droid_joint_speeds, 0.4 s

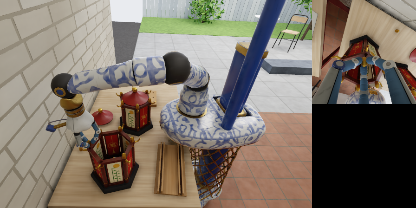R joints -57 57 -65 80 51 80 93, 545 195 233, -8 0 -100, -24 -97 2, 12, tips 0 -13 146, 13 7 146, -13 7 146. Torso joints 592. Base. Camera 387 682 765, -16 -79 -60, -99 16 4

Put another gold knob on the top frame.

[0.07, 0.06, 0.05, -0.04, 0.03, 0.00, 0.02, 1.00, 0.000, 0.000, 0.000, 0.000, 0.000, 0.000, 0.000, 0.000, 0.000, 0.000, 0.000, 0.000, 0.000]
